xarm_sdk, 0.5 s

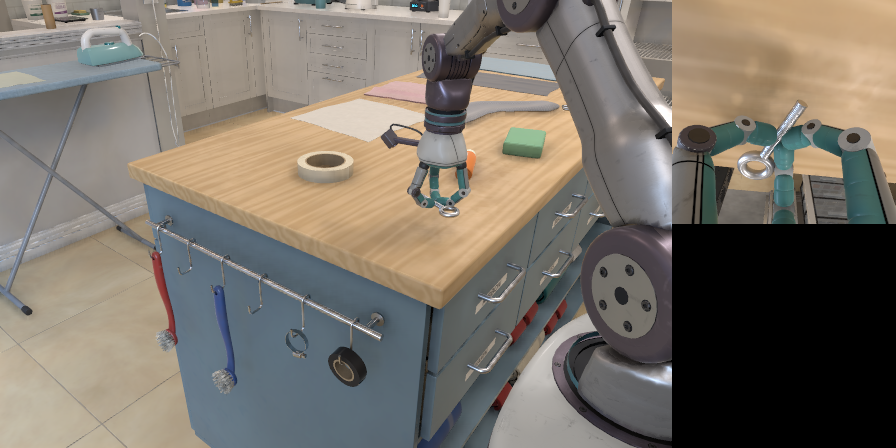R 397 -253 946, 1 0 -100, -36 -93 0, 3, tips 0 -13 110, 5 3 110, -5 3 110. Camera 61 420 1303, 55 -69 -47, -78 -62 -1
arm.set_servo_cartesian([397.1, -253.2, 945.9, 179.9, -0.4, -20.9])
arm.set_gripper_position(20)
arm.move_thumb(0.0, -13.1, 109.7)
arm.move_index(4.8, 2.8, 109.9)
arm.move_middle(-4.8, 2.8, 109.7)

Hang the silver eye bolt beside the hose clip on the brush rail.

arm.set_servo_cartesian([423.8, -160.5, 955.5, 179.8, -0.4, 8.0])
arm.set_gripper_position(0)
arm.move_thumb(0.0, -5.7, 105.6)
arm.move_index(-4.1, -2.6, 101.9)
arm.move_middle(4.4, -2.8, 101.8)
